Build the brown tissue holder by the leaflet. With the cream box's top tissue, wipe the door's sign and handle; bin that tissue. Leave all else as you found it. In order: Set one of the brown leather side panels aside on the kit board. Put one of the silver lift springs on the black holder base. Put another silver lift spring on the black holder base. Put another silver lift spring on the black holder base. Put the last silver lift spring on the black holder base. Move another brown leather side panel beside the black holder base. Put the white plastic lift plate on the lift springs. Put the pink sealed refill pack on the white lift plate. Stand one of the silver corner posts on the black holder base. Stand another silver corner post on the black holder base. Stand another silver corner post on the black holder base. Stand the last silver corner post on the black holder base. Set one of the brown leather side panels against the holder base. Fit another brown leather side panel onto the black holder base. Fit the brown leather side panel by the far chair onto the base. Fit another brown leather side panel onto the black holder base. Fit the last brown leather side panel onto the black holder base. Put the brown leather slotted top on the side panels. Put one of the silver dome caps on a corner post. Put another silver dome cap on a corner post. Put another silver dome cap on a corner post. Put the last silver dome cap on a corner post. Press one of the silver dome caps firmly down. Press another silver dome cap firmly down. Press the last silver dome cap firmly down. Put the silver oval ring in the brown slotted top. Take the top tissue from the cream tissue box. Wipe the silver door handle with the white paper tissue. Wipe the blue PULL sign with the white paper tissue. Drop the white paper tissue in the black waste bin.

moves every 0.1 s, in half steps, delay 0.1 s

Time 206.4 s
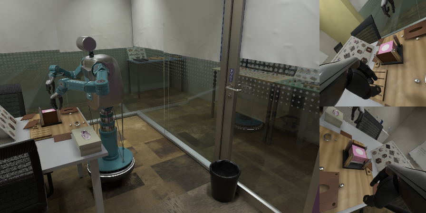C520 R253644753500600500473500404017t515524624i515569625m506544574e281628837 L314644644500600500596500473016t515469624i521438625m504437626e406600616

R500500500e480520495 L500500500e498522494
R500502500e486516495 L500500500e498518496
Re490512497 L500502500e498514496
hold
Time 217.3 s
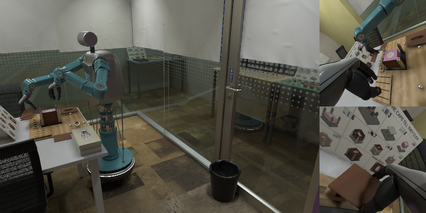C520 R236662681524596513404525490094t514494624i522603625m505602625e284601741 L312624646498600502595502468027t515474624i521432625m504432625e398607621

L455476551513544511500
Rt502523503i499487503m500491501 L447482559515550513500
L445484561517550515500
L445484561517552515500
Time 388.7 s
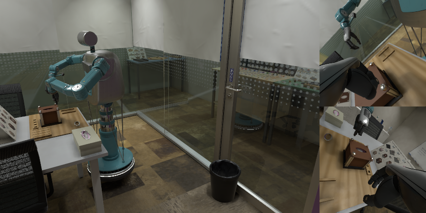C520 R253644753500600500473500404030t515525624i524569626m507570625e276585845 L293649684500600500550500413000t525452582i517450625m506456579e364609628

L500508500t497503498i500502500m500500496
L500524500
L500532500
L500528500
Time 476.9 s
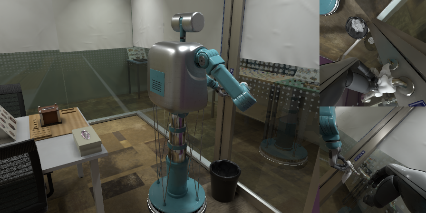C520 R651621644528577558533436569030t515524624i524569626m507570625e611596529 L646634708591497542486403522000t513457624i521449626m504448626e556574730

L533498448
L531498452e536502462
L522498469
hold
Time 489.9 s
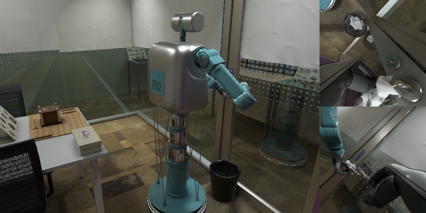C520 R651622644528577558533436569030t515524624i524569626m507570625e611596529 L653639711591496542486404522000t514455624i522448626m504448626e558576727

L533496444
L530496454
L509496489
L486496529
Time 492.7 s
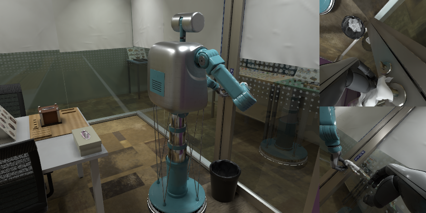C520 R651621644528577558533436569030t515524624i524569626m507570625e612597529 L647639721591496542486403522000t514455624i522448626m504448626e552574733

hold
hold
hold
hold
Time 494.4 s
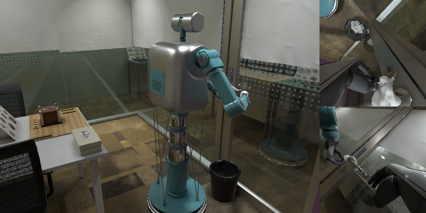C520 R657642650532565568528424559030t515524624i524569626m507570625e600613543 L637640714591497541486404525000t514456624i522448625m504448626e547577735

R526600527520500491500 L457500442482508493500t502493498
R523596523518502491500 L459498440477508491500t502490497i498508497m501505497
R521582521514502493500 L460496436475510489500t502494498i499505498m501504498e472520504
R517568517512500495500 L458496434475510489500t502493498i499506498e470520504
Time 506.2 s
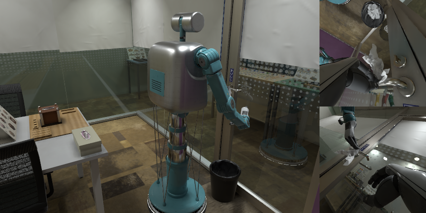C520 R664667657537550578522413545030t515524624i524569626m507570625e602618574 L645630710595497530481418554000t513457624i521449626m504448626e544574739

L533498448
L533498450
L528498458
L510498491
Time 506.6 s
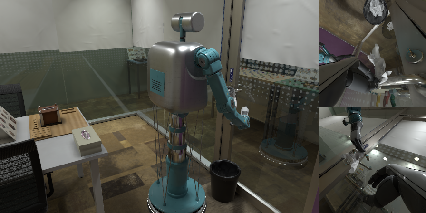C520 R664667657537550578522413545030t515524624i524569626m507570625e602618574 L651630699595497530481418554000t513457624i521449626m504448626e552575733

L488498531
L475498553
L471498560
L473498558
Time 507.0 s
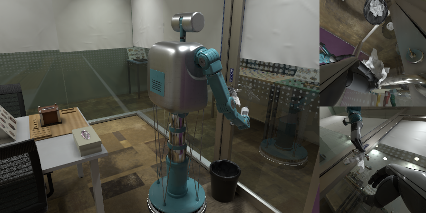C520 R664667657537550578522413545030t515524624i524569626m507570625e602618574 L648630703595497530481418554000t513457624i521448626m504448626e548574736

L473500558
L473500556
L477500549
L497498514
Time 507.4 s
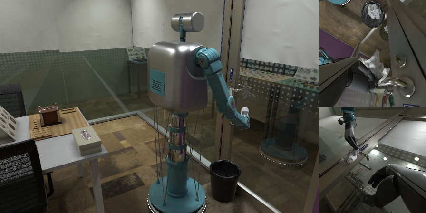C520 R664667657537550578522413545030t515524624i524569626m507570625e602618574 L642630715596497529481418554000t513457624i521448626m504448626e537573742

L519498475
L531498452
L533500448e547504475
L533500448e549502473
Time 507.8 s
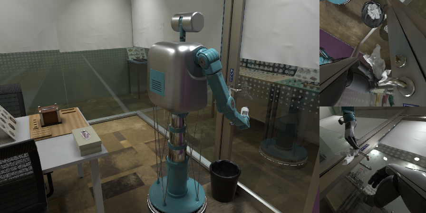C520 R664667657537550578522413545030t515524624i524569626m507570625e602618574 L644630711595497530481418554000t513457624i521449626m504448626e541573740

L533498448
L533496450
L528498458
L510498491
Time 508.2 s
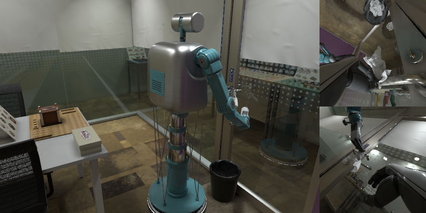C520 R664667657537550578522413545030t515524624i524569626m507570625e601619574 L651630699595497530481418554000t513457624i521449626m504448626e552575733

L488498531
L475500553
L473500560
L473500558
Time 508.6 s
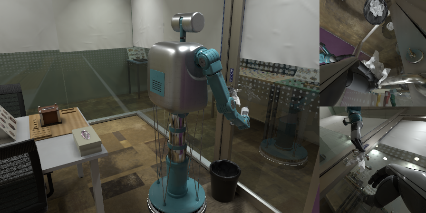C520 R664667657537550578522413545030t515524624i524569626m507570625e602619574 L648630704596497529481418554000t513457624i521448626m504448626e546574737

L473498558
L473498556
L477498549
L497498514
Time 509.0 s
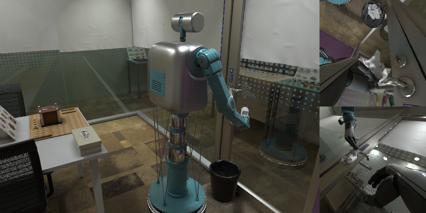C520 R664667657537550578522413545030t515524624i524569626m507570625e602619574 L642630715596498529481418554000t513457624i521448626m504448626e537573742

L519498475
L531498452
L533498448
L533498448e546502471
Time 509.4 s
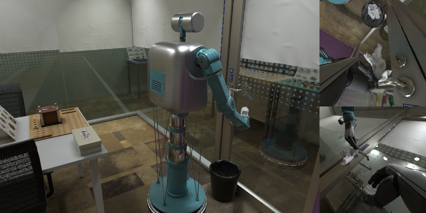C520 R664667657537550578522413545030t515524624i524569626m507570625e602619574 L644630711596497530481418554000t513457624i521448626m504448626e541573740

L533498448e546502469
L533498450e544504470
L532500454e539506472
L520498471e525504481
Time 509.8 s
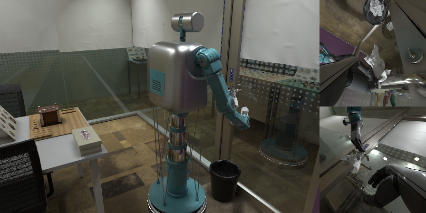C520 R664667657537550578522413545030t515524624i524569626m507570625e602618574 L650630700595497530481418554000t513457624i521449626m504448626e550574734

Le510500491
hold
hold
hold
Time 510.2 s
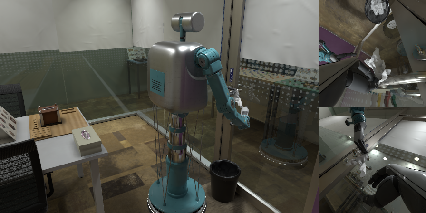C520 R664667657537550578522413545030t515524624i524569626m507570625e602618574 L652630696595497530481418554000t513457624i521448626m504448626e554575732

hold
hold
hold
hold
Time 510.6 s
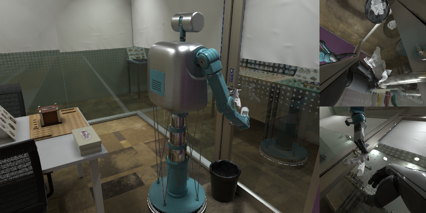C520 R664667657537550578522413545030t515524624i524569626m507570625e602618574 L652630696595497530481418554000t513457624i521448626m504448626e554575732

hold
hold
hold
hold
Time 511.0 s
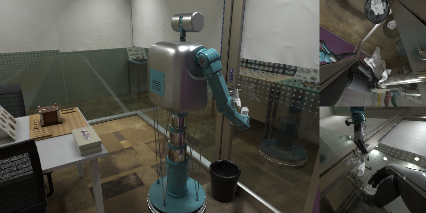C520 R664667657537550578522413545030t515524624i524569626m507570625e602618574 L652630696595497530481418554000t513457624i521448626m504448626e554575732

hold
hold
hold
hold
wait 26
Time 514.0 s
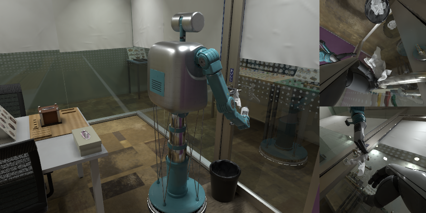C520 R664667657537550578522413545030t515524624i524569626m507570625e602618574 L652630696595497530481418554000t513457624i521448626m504448626e554575732

hold
hold
hold
hold
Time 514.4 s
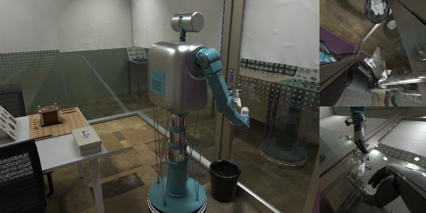C520 R664667657537550578522413545030t515524624i524569626m507570625e602618574 L652630696595497530481418554000t513457624i521448626m504448626e554575732

hold
hold
L498496500506498494500
L494492498511496489500
L492490502519494481500
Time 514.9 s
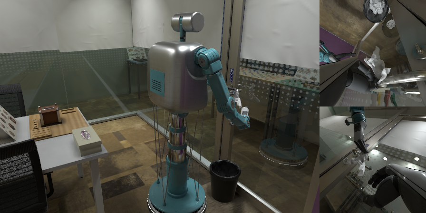C520 R664667657537550578522413545030t515524624i524569626m507570625e602618574 L652629696595494530478417552000t513457624i521448626m504448626e553575732

L494490504525494475500
L498490506527494474500t503488496i500509497
L502490506525494479500t503489496i500508497
L506494508517496485500t503490497i499507497m501505497
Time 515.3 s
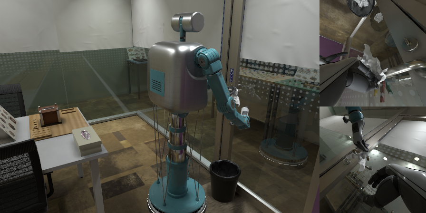C520 R664667657537550578522413545030t515524624i524569626m507570625e602618574 L651626698591473532463414536000t513457624i521449626m504448626e552581730

L508500508510498491500t502493498i499504498m501504498
L506502506504498496500
Lm500504498
hold
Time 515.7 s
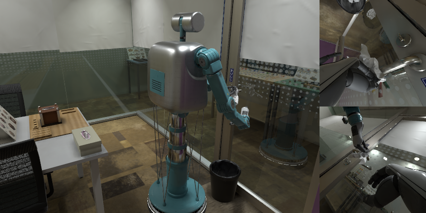C520 R664667657537550578522413545030t515524624i524569626m507570625e602618574 L652626699589466531457415529000t513457624i521448626m504448626e552584727

hold
hold
hold
hold
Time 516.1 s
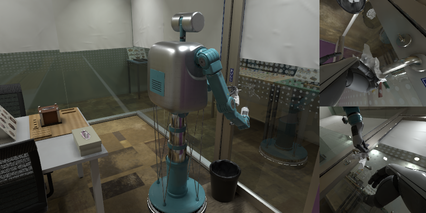C520 R664667657537550578522413545030t515524624i524569626m507570625e602618574 L652626699589466531457415529000t513457624i521448626m504448626e552584727

hold
hold
hold
hold
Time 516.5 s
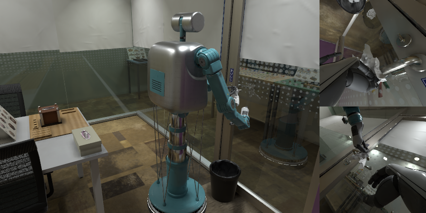C520 R664667657537550578522413545030t515524624i524569626m507570625e602618574 L652626699589466531457415529000t513457624i521448626m504448626e552584727

hold
hold
hold
hold
hold
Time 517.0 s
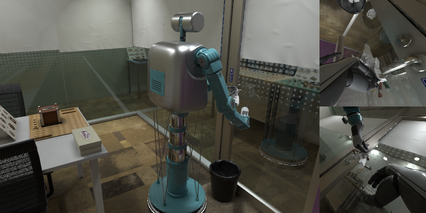C520 R664667657537550578522413545030t515524624i524569626m507570625e602618574 L652626699589466531457415529000t513457624i521448626m504448626e552584727

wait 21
L502502502
L506504504
hold
hold
hold
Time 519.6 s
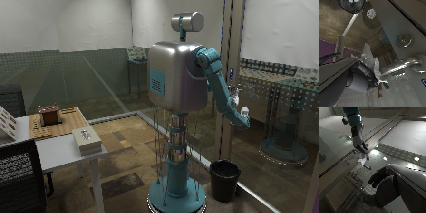C520 R664667657537550578522413545030t515524624i524569626m507570625e602618574 L653626699589466531457415529000t513457624i521448626m504448626e552585727

L502500502
L504500502
hold
L502500500
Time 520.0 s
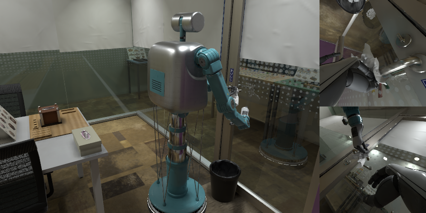C520 R664667657537550578522413545030t515524624i524569626m507570625e602618574 L654626699589466531457415529000t513457624i521448626m504448626e552585727

hold
hold
hold
hold
